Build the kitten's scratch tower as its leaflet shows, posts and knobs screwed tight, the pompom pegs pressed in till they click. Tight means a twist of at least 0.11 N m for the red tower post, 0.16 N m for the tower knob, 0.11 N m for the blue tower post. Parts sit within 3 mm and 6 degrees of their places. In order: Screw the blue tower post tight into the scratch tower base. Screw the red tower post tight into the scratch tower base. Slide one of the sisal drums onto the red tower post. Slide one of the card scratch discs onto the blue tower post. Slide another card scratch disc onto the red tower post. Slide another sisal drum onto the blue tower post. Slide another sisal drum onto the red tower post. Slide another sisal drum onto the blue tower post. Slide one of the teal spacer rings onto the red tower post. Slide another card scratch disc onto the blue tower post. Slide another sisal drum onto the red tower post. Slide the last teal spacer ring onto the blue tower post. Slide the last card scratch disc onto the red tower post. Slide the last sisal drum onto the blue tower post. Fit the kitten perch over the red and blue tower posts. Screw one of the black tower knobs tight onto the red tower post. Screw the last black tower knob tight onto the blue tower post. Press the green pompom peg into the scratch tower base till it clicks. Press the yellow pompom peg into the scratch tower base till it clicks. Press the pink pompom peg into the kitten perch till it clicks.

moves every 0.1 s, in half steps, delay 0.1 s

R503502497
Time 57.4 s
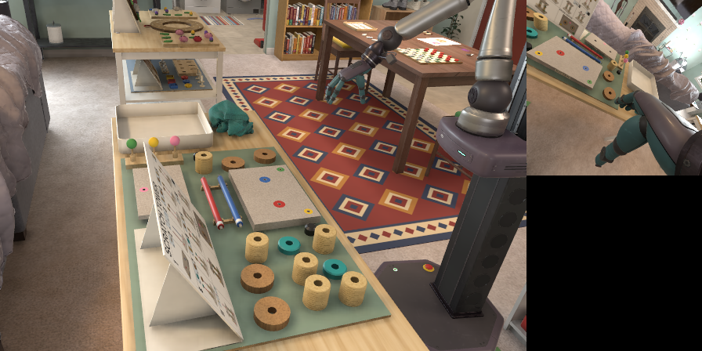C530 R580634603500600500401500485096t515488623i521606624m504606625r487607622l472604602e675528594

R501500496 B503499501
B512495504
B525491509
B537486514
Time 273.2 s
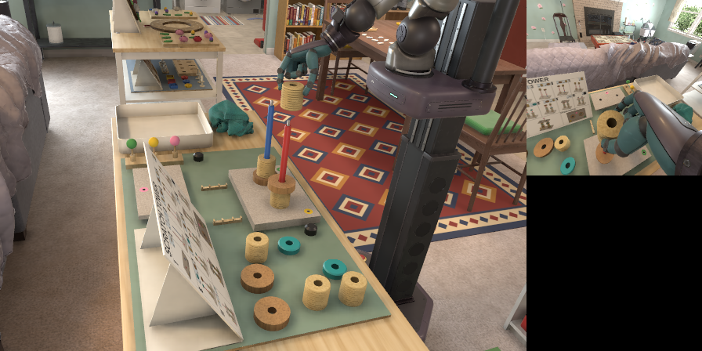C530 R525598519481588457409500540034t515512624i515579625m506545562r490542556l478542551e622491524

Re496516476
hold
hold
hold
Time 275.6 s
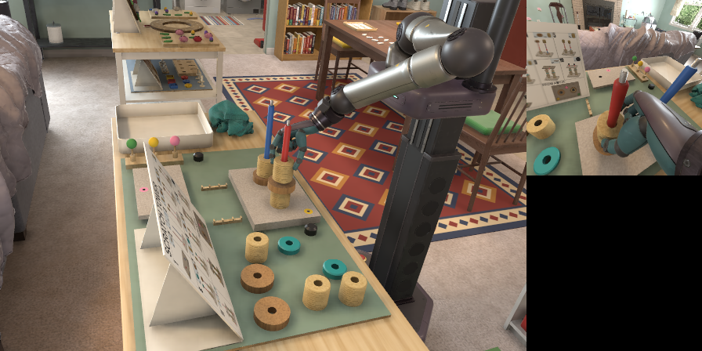C530 R525652519481588457409500541034t515512624i515579625m506545562r490542556l478542551e609558479

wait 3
Rt500507499i501493499
Rt500499500i500499500
Rt500498500i500502500
R499494502t500496500i500504500
R499472502t500492500i500509500m500499503r500499502l500499501
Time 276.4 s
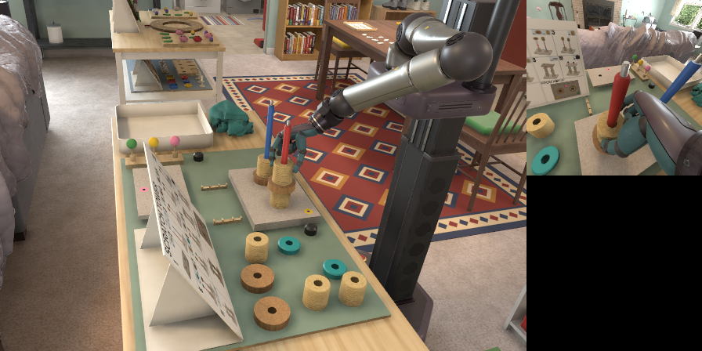C530 R525654519481588457409500541037t515511624i515580625m506545562r490542556l478542551e609559479

R499442502t500494500i500508500m500499507r500497503l501497503e504438509
R501408502t500497500i500505500m500498507r500499506l501498505e509398519
R501384502m500499507r500499504e516366533
R501370502m500500505r500500503e521342551
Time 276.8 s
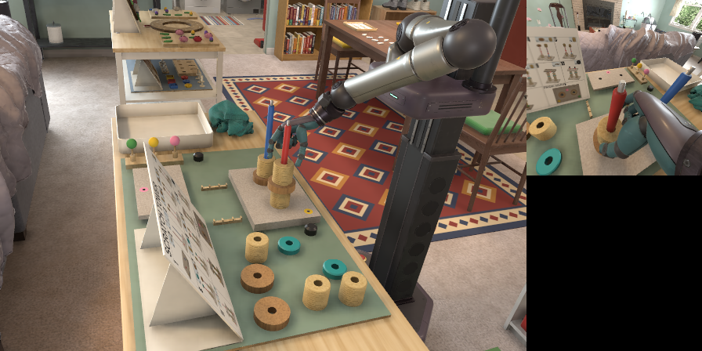C530 R524646519481588457409500541046t515505624i515589625m506543568r490540559l479539554e609550481

R501368502m500501504r500500502l500501503e529332570
R502368501r500500502l500500504e537328593
R503374495r500500502l500500502e545336611
R508406469498492499500r500500502l500500501e547378595
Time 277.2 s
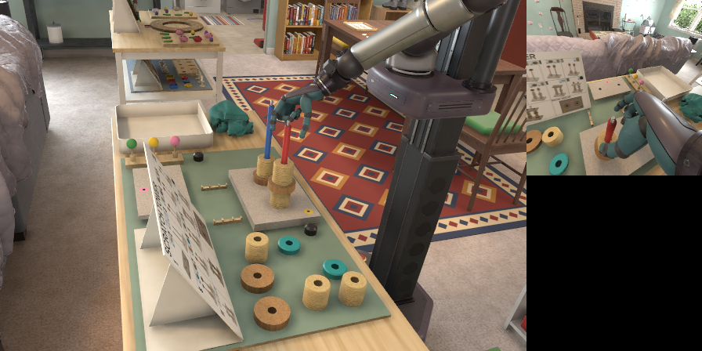C530 R525623519481588457409500541046t515505624i515589625m506543574r490540563l479540558e614522491

R514450440500484500500r500500502l500500501e544436559
R519504412500476500500e535504501
R521542398500474500500e529550460
R522566394500474500500e522578440
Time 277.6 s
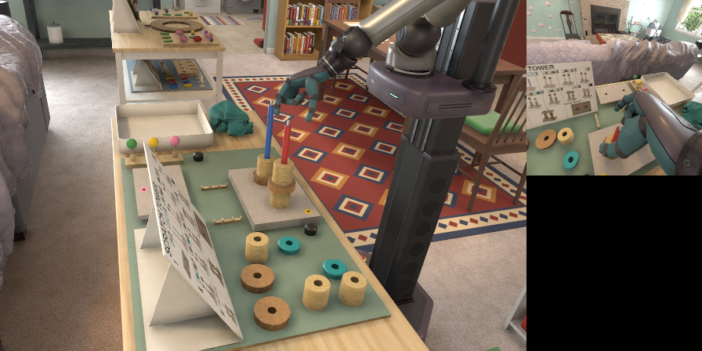C530 R527612510484588456406500534046t515505624i515589625m506544574r490540565l478539560e621507503

R522574394500474500500e520588439
R522576396498474499500e521584444
R522574396498474499500e519584451
R522574396498474499500e517582459
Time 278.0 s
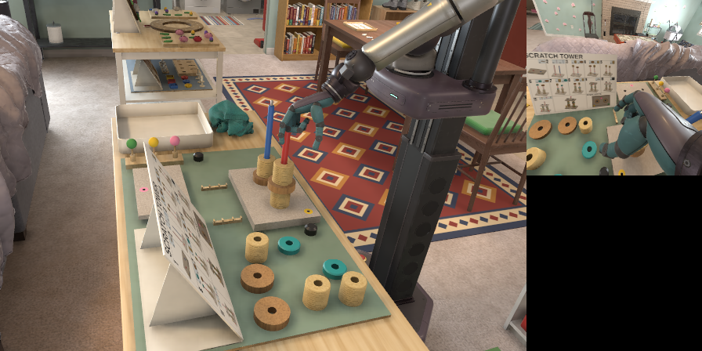C530 R530624492491589454402500519046t515505624i515589625m506544574r490540566l478539560e625521493

R522574396500474500500e516580465
R524574397500474500500e515578469
R524574397500474500500e512574472
R524574397500474500500e507574475
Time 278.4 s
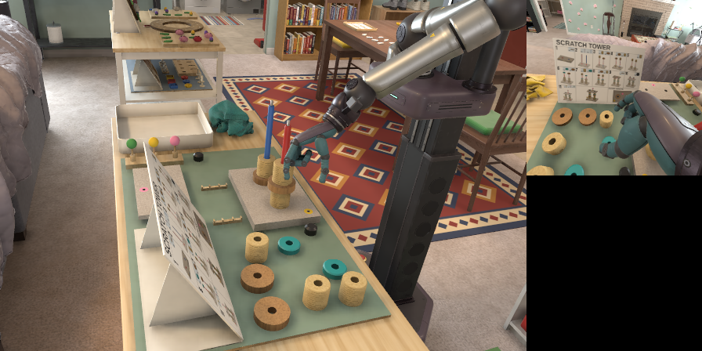C530 R534637473499589453400500504046t515505624i515589625m506544574r490540566l478539560e628535487

R522574396498474499500e502572478
R522572394498474499500e497572481
R522572394498474499500
R524572397500474500500
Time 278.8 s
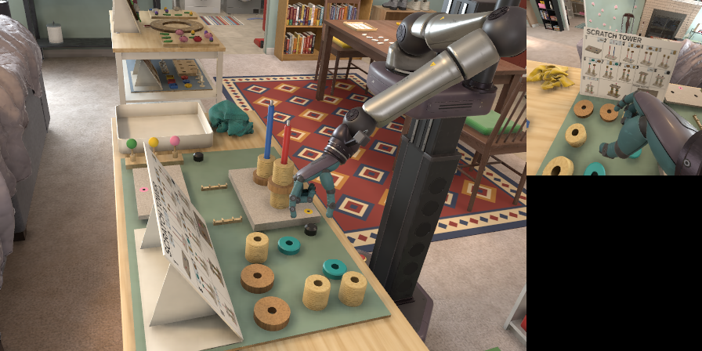C530 R538650455506588454401501488046t515505624i515589625m506544574r490540566l478539560e628547483

R520570402499476502500e485566488
R518558418499480502500e488558491
R515544438499484502500e491548494
R510522463e495528497
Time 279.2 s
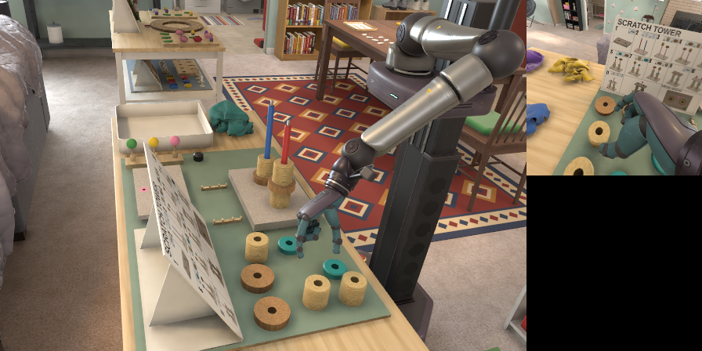C530 R542663437513588455404501474046t515505624i515589625m506544574r490540566l478539560e625558480

R504510485
hold
hold
hold
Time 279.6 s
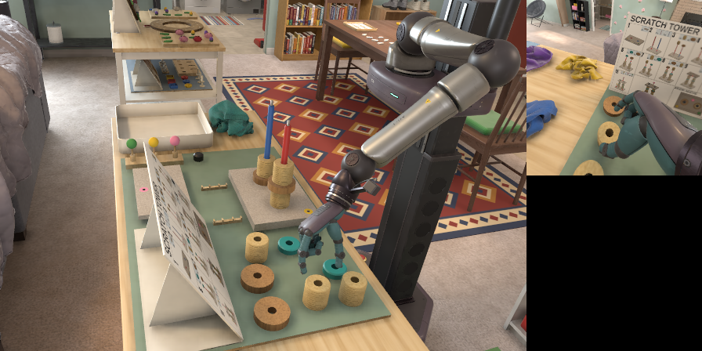C530 R543666432514589456405500470046t515505624i515589625m506544574r490540566l478539560e624562480

R501518502498500499500
R502540501
R502560501
R502564499t500505500i500495500e496566501
R502560501e501562502
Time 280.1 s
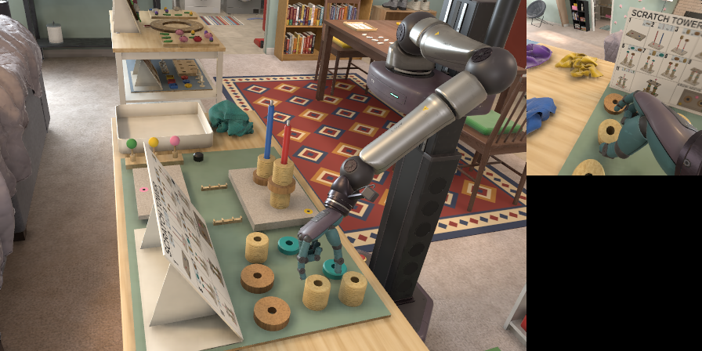C530 R543671432515588455405500470046t515505624i515589625m506544574r490540566l478539560e624567480

R501548502i500495500e503552503
R501530502t500504500i500495500e499534502
Rt500504500i500495500e498516501
Rt500504500i500495500
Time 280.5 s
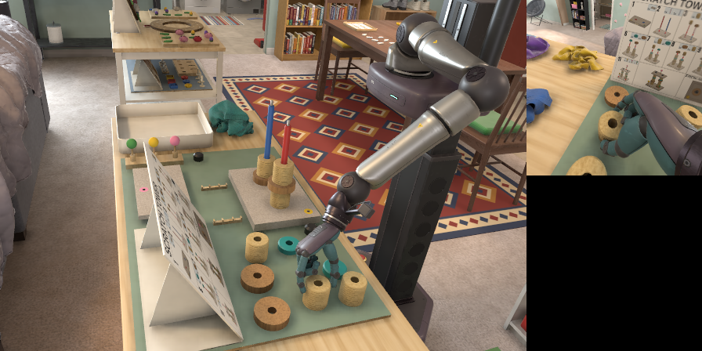C530 R543681432515588455405500470038t515510624i515583625m506544574r490540566l478539560e624576480

Rt500504500i501500500
Ri500496500l501500499
Rt501508499i501491499m500500497r500500498l501500498
Rt501512499i501486498r500500497l501500497
Rm500500497
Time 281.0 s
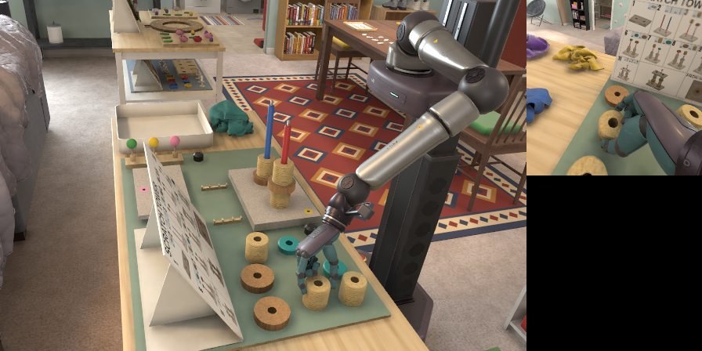C530 R543681432515588455405500470034t515513624i515580625m506544573r490540565l479539559e624576480

Rt501514499i501486499m500500497r500500497l501500497
R501494502m500500497r500500497
R501472502m500500497l500500498
R501442502i501486498m500500497r500500497l500500498
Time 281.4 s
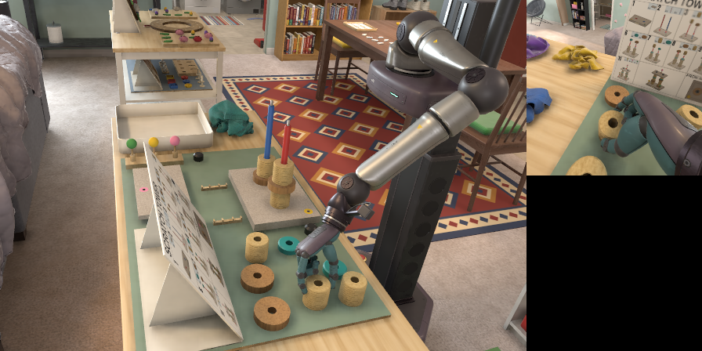C530 R543681432515588455405500470033t515513624i515579626m506544569r490540561l479539556e624576480

R501406502
R501382502m500500497r500501497l500501498e508392502
R501368502
R501362502
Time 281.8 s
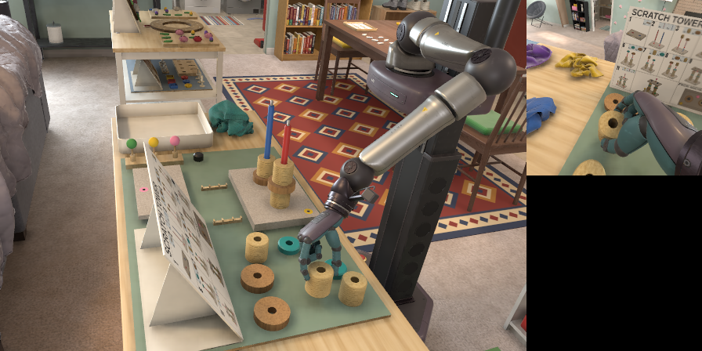C530 R543668432514588455405500470034t515513625i515579626m506544566r490540559l479540553e624564480

R499362502t500514498m500501498r499501499l500501498e488362528
R499362502e486362538
R501364502e483364549
R501362504r500501499e474360559
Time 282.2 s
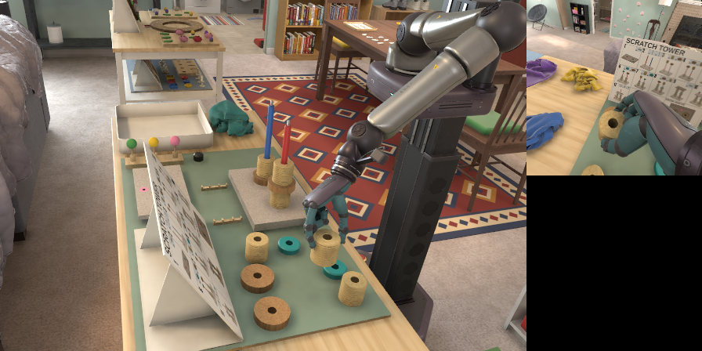C530 R543645432514588455405500470034t515513624i515579626m506545563r490541557l478541551e624541484

R499364510e466362572
R497368520
R489386549500504500500
R482412582500510500500
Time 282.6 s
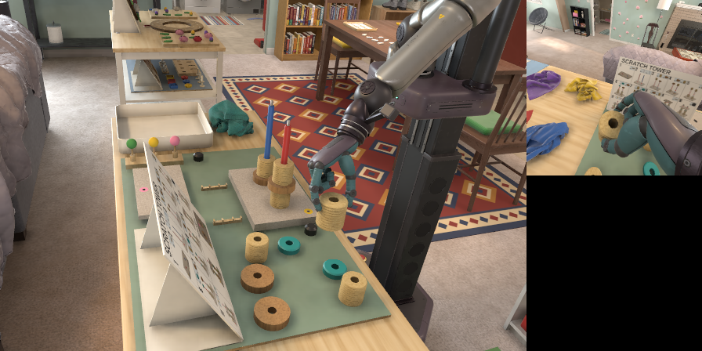C530 R543622433514588455405500470034t515513624i515579626m506545563r490542556l478541551e619517495

R476442612500514500500e506440555
R475464626500516500500e516462540
R474476630500518500500e517474529
R473478632500518500500e509474529
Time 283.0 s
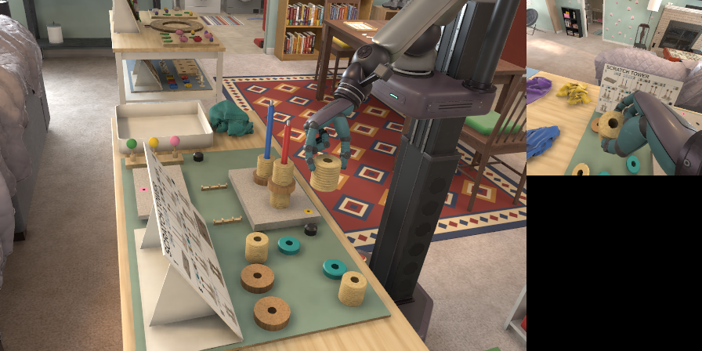C530 R539609449511588454403500477034t515513624i515579626m506545563r490542556l478541551e618504506

R471478633500518500500e502474530
R471478633500516500500e496474532
R471480633500516500500e489474532
R471478633500518500500e484472535
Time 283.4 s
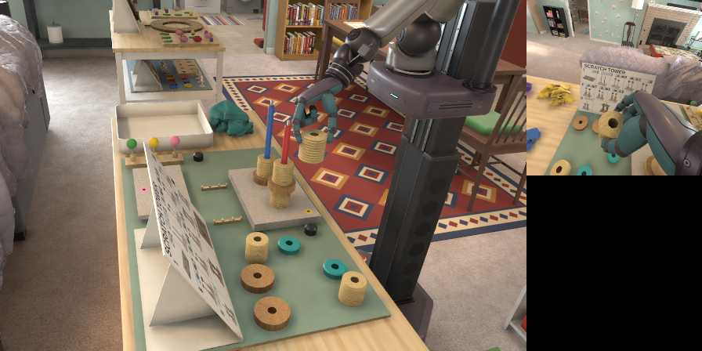C530 R534606471506588453401500487034t515513624i515579626m506545563r490542556l478541551e619500511

R471480633500518500500e480472536
R471478633500518500500e475472539
R471480633500518500500e471472540
R471478631500516500500e466472541
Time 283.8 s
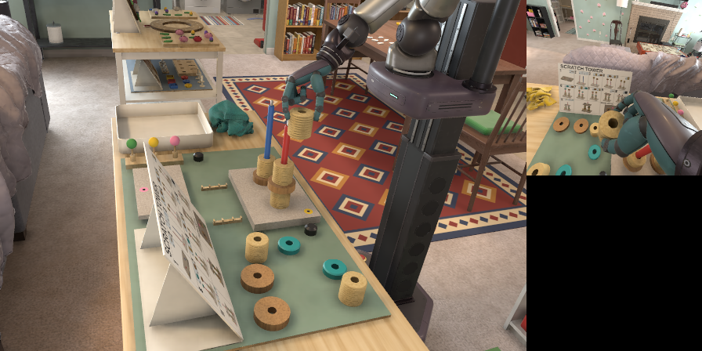C530 R528603493501588452400500497034t515513624i515579626m506545563r490542556l478541551e616495517

R471480631500516500500e464474542
R471480631500516500500e463476544
R473480633500518500500e461478544
R471478633502518501500e462482542
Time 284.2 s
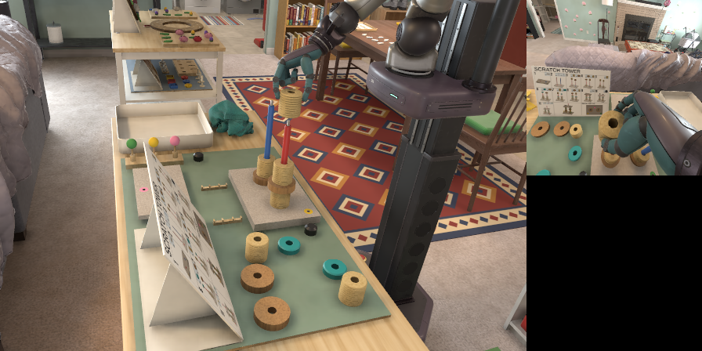C530 R523599516496588452400500507034t515513624i515579626m506545563r490542556l478541551e610491524

R471478633502518499500e459484537
R471482631501518498500e453492529
R473496623500516500500
R477514610500514500500
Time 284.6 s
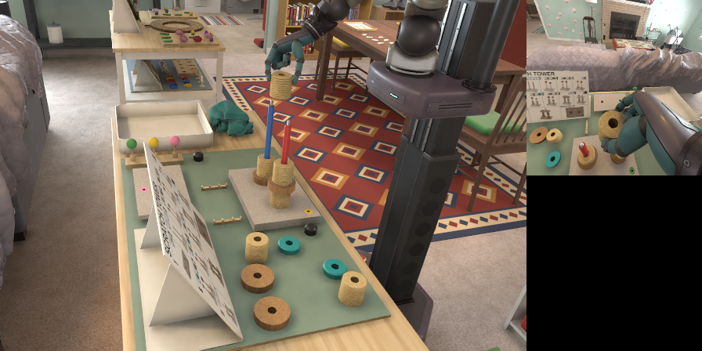C530 R517596538492588454402500518034t515513624i515579626m506545563r490542556l478541551e603488531

R485536573
R492546537
R499538512500502500500
hold
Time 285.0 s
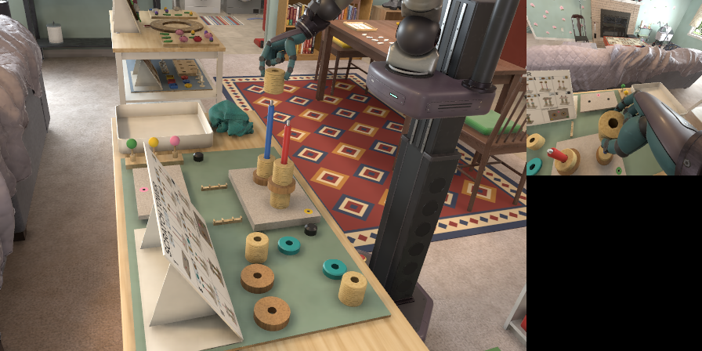C530 R514600552489588454403500524034t515513624i515579626m506545563r490542556l478541551e589492529

hold
hold
hold
hold
